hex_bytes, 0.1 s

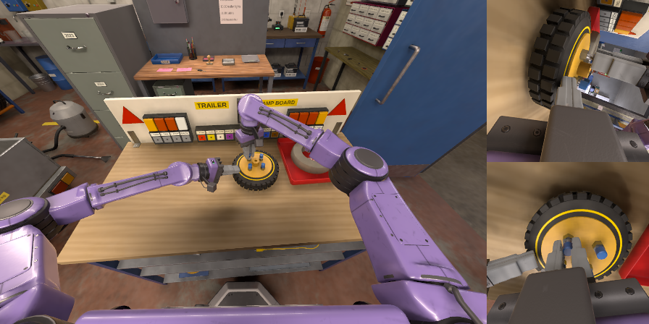R 23 475 472, 0 100 0, 88 0 47, 15. L -31 503 414, 85 36 39, 33 -93 15, 0. Base. Head -1 48. Camera 570, 0 74 67, 100 0 0

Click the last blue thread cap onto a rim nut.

8007FF815800800800FFF800800800800800800FFC800800800800800
